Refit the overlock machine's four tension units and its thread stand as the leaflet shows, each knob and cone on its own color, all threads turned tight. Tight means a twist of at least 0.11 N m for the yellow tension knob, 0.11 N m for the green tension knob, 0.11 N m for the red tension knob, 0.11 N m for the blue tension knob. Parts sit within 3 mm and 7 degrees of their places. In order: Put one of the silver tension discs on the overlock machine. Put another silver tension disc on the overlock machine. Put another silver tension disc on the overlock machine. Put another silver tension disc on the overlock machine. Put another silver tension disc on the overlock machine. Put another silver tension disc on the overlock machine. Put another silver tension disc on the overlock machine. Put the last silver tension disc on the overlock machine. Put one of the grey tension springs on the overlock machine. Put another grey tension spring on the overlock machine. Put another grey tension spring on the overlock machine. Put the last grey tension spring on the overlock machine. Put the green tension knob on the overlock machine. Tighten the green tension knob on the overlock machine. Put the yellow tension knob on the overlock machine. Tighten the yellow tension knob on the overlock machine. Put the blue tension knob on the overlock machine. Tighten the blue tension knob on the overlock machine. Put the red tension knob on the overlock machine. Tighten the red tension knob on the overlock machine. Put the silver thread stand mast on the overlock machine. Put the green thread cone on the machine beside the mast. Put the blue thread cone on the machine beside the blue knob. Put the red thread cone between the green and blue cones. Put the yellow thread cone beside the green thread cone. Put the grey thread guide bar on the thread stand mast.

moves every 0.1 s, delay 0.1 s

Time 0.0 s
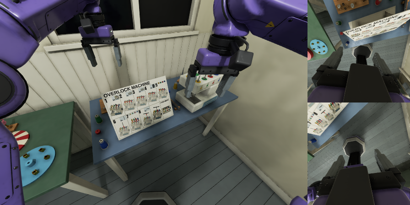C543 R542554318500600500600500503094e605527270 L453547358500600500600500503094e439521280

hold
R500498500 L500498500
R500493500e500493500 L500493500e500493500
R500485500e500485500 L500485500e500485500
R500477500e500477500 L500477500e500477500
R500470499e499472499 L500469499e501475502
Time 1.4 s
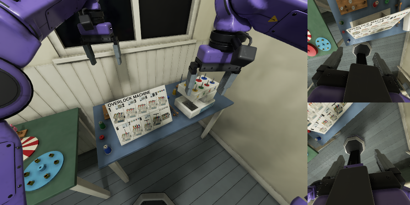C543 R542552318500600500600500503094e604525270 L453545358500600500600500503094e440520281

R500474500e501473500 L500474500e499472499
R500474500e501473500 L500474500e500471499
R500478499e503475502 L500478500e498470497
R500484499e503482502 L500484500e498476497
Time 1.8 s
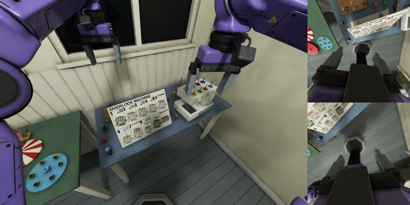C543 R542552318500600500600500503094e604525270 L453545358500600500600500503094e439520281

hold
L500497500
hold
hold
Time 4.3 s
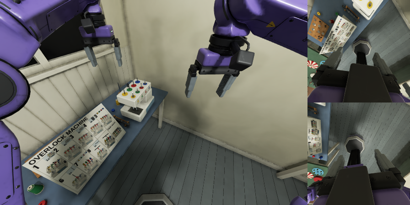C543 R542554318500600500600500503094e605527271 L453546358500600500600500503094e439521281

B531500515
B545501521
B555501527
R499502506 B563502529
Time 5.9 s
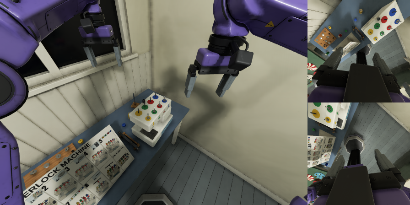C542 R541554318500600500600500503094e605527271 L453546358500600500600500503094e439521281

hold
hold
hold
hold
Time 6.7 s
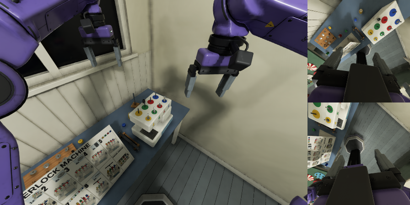C543 R542554318500600500600500503094e605527270 L453547357500600500600500504079e439521280

L468527489500483500460
L460536486499479500482
L455543485499476501500
L453545485498475501500
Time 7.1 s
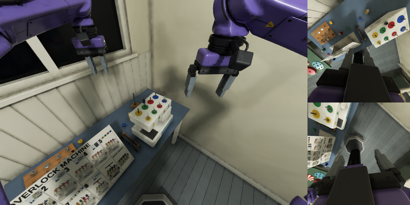C543 R542554318500600500600500503094e605527271 L441558354500600499597500526036e432516272

L453545485498475501500
L454544485498475501500
L454543484498475502500
L454542484498475503500
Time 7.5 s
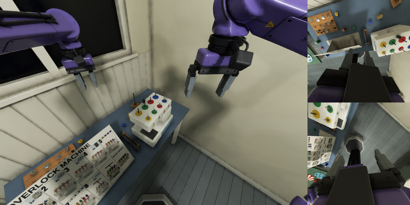C543 R542554318500600500600500503094e605527271 L426573349499600497585502552036e426514266

L454542484498475503500
L454542484498475503500e487502498
L454542484498475503500
L454541483498475503500
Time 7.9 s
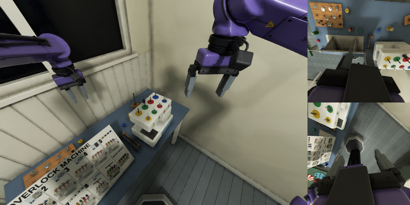C543 R542554318500600500600500503094e605527271 L410587343498600494566506574036e422514265

L455541482498475503500
L455541481498475503500
L456542480498475504500
L456542480498475504500
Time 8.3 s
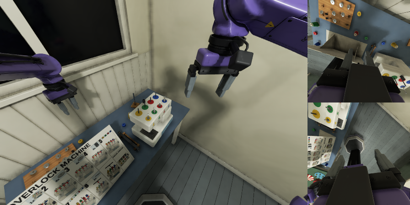C543 R542554318500600500600500503094e605527271 L395601337497599490542510590036e419516267

L457543479498475505500
L457543478498475505500
L458543477498475505500e487513512
L458543476498476505500
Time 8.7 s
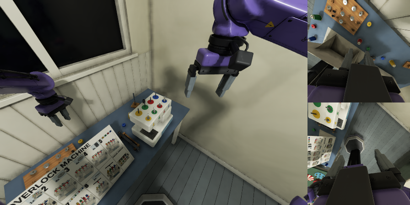C543 R542554318500600500600500503094e605527271 L381615330495599487514514598036e416520271

L458543475499476505500
L458543474499476505500
L458543474499475505500
L459543474499475506500
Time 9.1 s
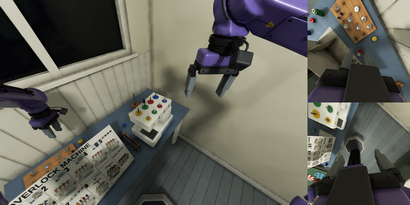C543 R542554318500600500600500503094e605527271 L367630322494598483485516598036e410526276

L459543474499475506500
L459543474500476507500
L458543474500476506500
L458543474500476507500
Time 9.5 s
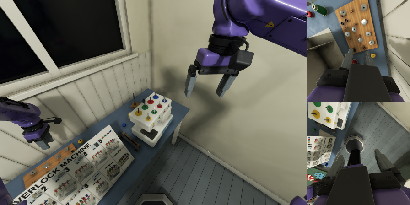C543 R542554318500600500600500503094e605527271 L353644313493598480457515589036e404535281

L458542475500475506500
L458541475500476507500
L458541476501476507500
L458541477501476507500
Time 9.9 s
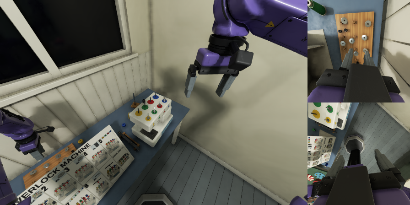C543 R542554318500600500600500503094e605527271 L340658304492597477433511573036e396548284

L457541478502475507500
L458540479502476506500
L463537481502480505500
L470530485502484504500
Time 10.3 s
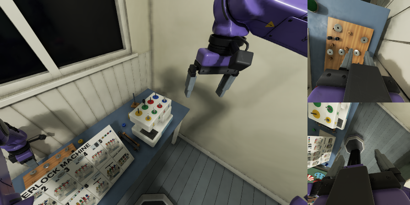C543 R542554318500600500600500503094e605527271 L326671297492597476415506552036e388563284

L482519491501490503500
L491509497501495502500
hold
hold
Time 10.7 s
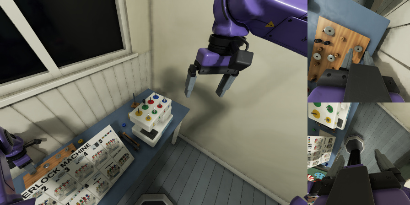C543 R542554318500600500600500503094e605527271 L321676295492597476410503544036e386570282

hold
L500500500
L500504499
L500511496499500500500
L500516495498500500500
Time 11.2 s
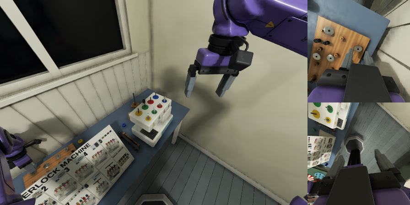C543 R542554318500600500600500503094e605527271 L321677295491597477411503545036e385571282

L500517495
L500514496
L500511497
L500508498
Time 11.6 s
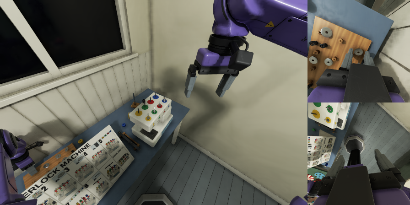C543 R542554318500600500600500503094e605527271 L321682293491596475411504544036e385576282

hold
hold
hold
L500500500500500500464
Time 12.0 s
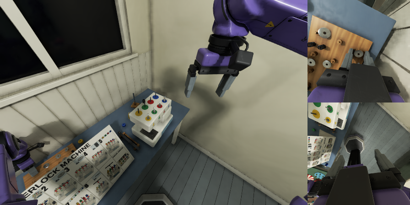C543 R542554318500600500600500503094e605527271 L321684293491596475411503545036e385577282

hold
hold
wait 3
L500487500
L503476501500501500500
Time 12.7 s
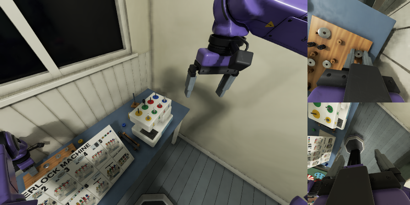C543 R542554318500600500600500503094e605527271 L321684293491596475411504545027e385576282

L516469509499505499500
L532471517499510497500e515461510
L546474526498515495500
L554476532498518494500
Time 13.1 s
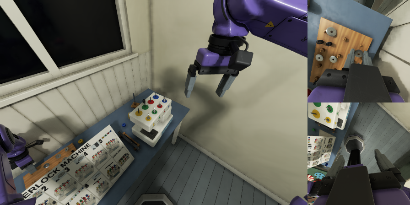C543 R542554318500600500600500503094e605527271 L326675296491597475414505550027e389564285

L558477535499520494500
L560477536499520493500
L560477536500520493500
L560476537500520492500
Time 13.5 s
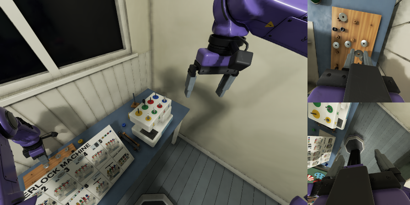C543 R542554318500600500600500503094e605527271 L345667307492597476428511568027e400552289

L559476537500520492500
L559476537500520493500
L559476537501520493500
L560476536501520493500e522479499
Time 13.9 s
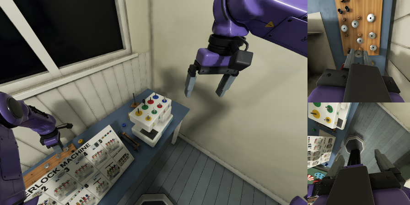C543 R542554318500600500600500503094e605527271 L364659320494597478446515583027e409543291

L560475534501521493500
L560474533501520493500
L561474531502521493500
L562474529502520493500
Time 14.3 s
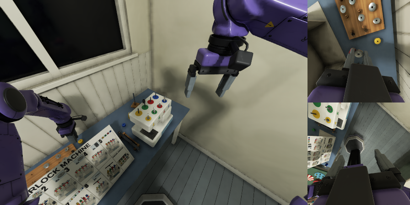C543 R542554318500600500600500503094e605527271 L384651331497598481468517593027e417537290

L563474527502521493500
L564474524502520493500
L564474521502521493500
L565473519503520493500
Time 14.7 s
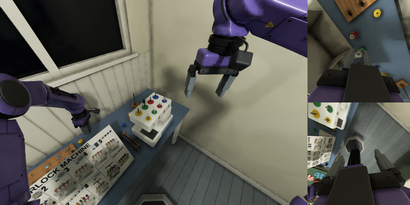C543 R542554318500600500600500503094e605527271 L405642340500599484493516598027e424532289

L566473516503521494500e517487492
L567474514503520494500e516488493
L567474512503521495500e517490493
L567475510502520494500
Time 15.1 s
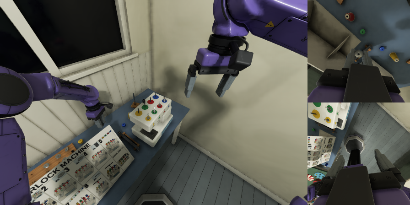C543 R542554318500600500600500503094e605527271 L427633346503599487517513598027e430527286

L568475509503520495500
L568476507503520495500
L569476507503520495500
L568477506503521495500
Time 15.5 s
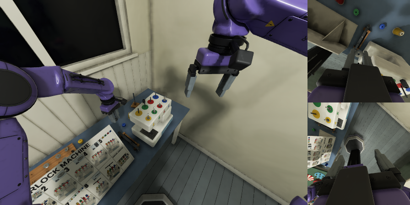C543 R542554318500600500600500503094e605527270 L449625349505599489540508591027e437525285

L569478506502520496500
L569480506502520496500
L569481506502520497500
L568484506502520497500
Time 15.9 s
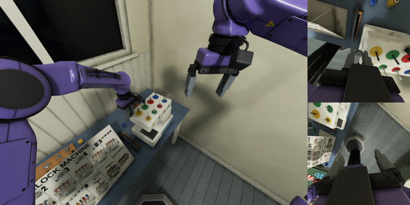C543 R542554318500600500600500503094e605527271 L472618351507599490560504580027e445526285

L559490505502517497500
L547497503502513498500
L528501502501508498500
hold
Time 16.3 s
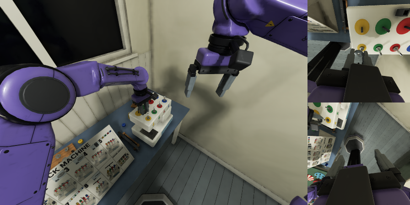C543 R541554318500600500600500503094e604527271 L491615352508599491575501567027e453529288

hold
L500500500
hold
hold
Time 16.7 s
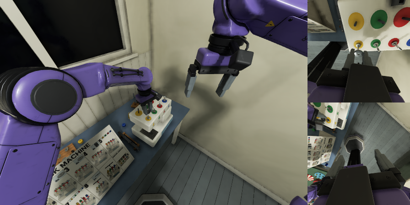C543 R542554318500600500600500503094e605527271 L493615353508599491576500565027e453530288

L500502498499500502500
L500505497499500504500
L500508497
L500511499499500502500
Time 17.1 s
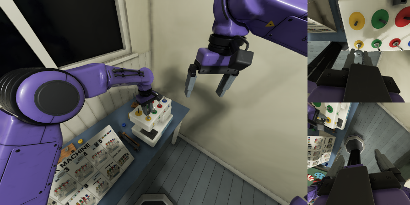C543 R542554318500600500600500503094e605527271 L493616352505599490576503565027e455530288

L500517500e499507507
L499523500
L499525500
L500524500
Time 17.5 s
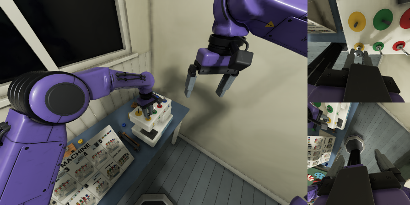C543 R542554318500600500600500503094e605527271 L493623352505599489576503565027e455533291

L500515500
hold
hold
L500500500
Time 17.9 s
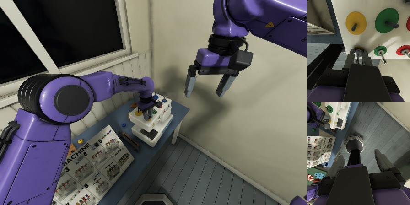C543 R542554318500600500600500503094e605527271 L493627352505599489576503565027e455535291

hold
hold
L500500500500500500510
hold
hold
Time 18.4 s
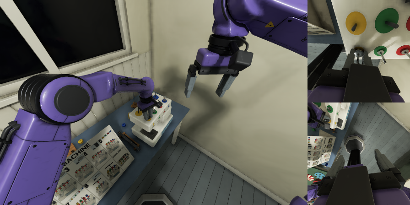C543 R542554318500600500600500503094e605527271 L493627352505599489576503565037e455535292

hold
L500492500
L500478500
L498465500
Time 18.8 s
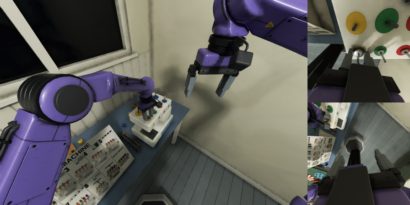C543 R542554318500600500600500503094e605527270 L493625352505599489576503565037e455534291

L494457499500499500500
L480464499500498500500
L461478499500496500500
L443496498499495500500
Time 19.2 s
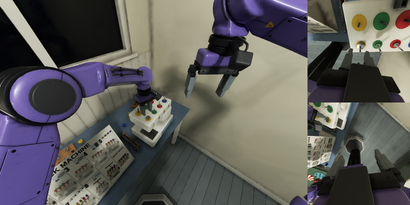C543 R541554318500600500600500503094e605527271 L488613352505599490575503567037e451528287

L433508498499494499500
L430515496499493498500e459493496
L430518495499493498500e457497496
L431520493499493498500
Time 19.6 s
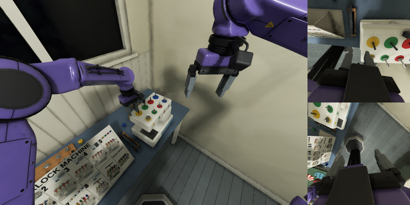C543 R542554318500600500600500503094e605527271 L466616351508599489569502572037e438525285

L431521493499494497500
L432522492499494497500
L432522491498494496500
L433523489498494496500
